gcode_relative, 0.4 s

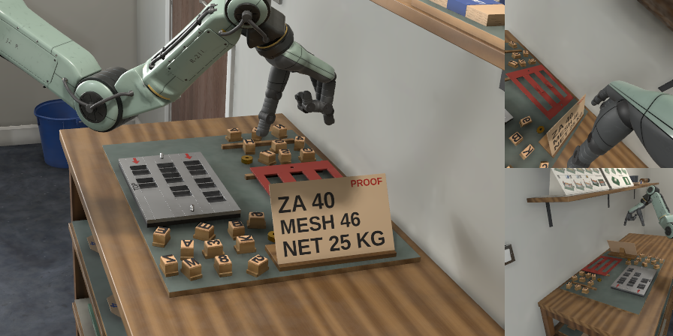R 558 -504 292, 0 0 -100, 100 0 0, 83, tips 20 -13 147, 19 125 148, 8 53 90, -14 48 80. Base. Camera -223 -1646 819, 47 78 -41, 87 -50 5

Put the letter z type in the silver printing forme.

G91 G1 X-11.3 Y2.5 Z-11.2 A0.6 B-0.1 C-5.0 S69.6
M100 (thumb) 0.2 7.5 1.0
M100 (index) 0.1 -14.8 1.8
